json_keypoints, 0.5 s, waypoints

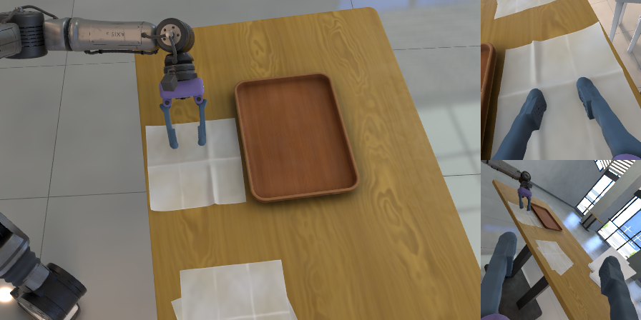R 440 -140 1023, 4 100 -7, 92 -1 40, 100. L 313 531 785, 56 -58 -59, -72 -69 1, 40. Camera 787 62 1769, -31 42 -85, 81 59 0
{"right": {"points": [435.2, -260.0, 1031.5, 384.9, -140.0, 998.9, 494.7, -140.8, 1047.3]}, "left": {"points": [246.1, 600.5, 856.5, 291.4, 509.9, 785.6, 334.3, 551.2, 785.2]}}

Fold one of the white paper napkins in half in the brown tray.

{"right": {"points": [435.1, -260.4, 1031.3, 384.9, -140.3, 998.8, 494.8, -141.3, 1047.1]}, "left": {"points": [275.8, 578.4, 841.0, 321.8, 487.3, 771.2, 364.7, 528.7, 770.9]}}
